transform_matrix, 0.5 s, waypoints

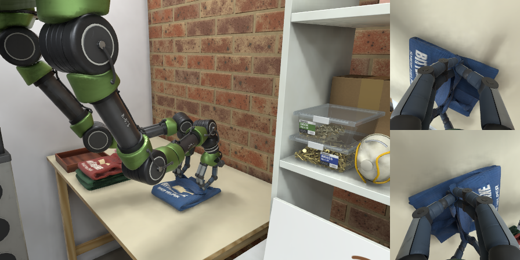R 580 -100 56, -33 3 -94, -93 18 33, 0, tips 0 -8 144, 12 4 147, -12 3 146. L 583 56 55, -33 2 -94, 93 17 -33, 0, tips 0 9 144, 12 -3 146, -12 -2 146. Base. Camera -179 -847 587, 66 70 -27, 72 -69 0
right matrix: -0.176 -0.927 -0.331 0.580 -0.984 0.177 0.028 -0.100 0.033 0.331 -0.943 0.056; gripper: 0.000; thumb: 0.000 -0.008 0.144; index: 0.012 0.004 0.147; middle: -0.012 0.003 0.146
left matrix: -0.154 0.930 -0.334 0.583 0.985 0.171 0.022 0.056 0.077 -0.326 -0.942 0.055; gripper: 0.000; thumb: 0.000 0.009 0.144; index: 0.012 -0.003 0.146; middle: -0.012 -0.002 0.146
base: 0.000 0.000 0.000

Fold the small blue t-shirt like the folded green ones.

right matrix: -0.176 -0.924 -0.340 0.590 -0.984 0.178 0.026 -0.100 0.037 0.339 -0.940 0.047; thumb: 0.000 0.019 0.126; index: 0.012 -0.020 0.132; middle: -0.012 -0.021 0.132
left matrix: -0.154 0.927 -0.341 0.593 0.985 0.171 0.020 0.056 0.076 -0.333 -0.940 0.047; thumb: 0.000 -0.019 0.126; index: 0.012 0.020 0.132; middle: -0.012 0.022 0.132
